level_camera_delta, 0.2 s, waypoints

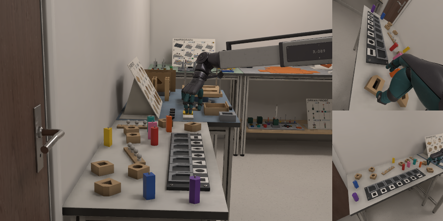R 128 408 1874, 0 100 0, -60 0 -80, 69, tips 15 6 122, 24 90 123, 6 89 123, -9 32 78, -19 32 71. Base. Camera 504, 0 22 98, 100 -2 0

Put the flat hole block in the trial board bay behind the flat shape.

R497517499500500500501t500500500i500500500m500500500r500500499l501500500
